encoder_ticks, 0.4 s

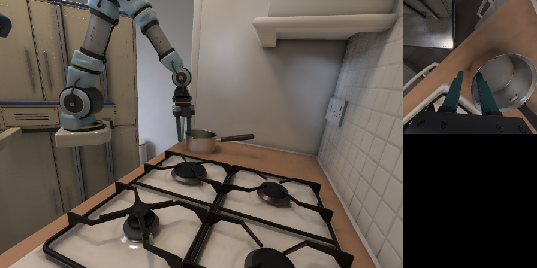R joints 22 14 1 131 3 31 67, 525 -264 46, 8 1 -100, 100 -2 8, 29. Torso joints 669. Camera 266 -967 298, 41 86 -29, 91 -41 7
2303,2202,2059,3539,2088,2404,2809,29,669

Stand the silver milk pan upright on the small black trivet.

2300,2238,2059,3556,2089,2344,2809,28,669
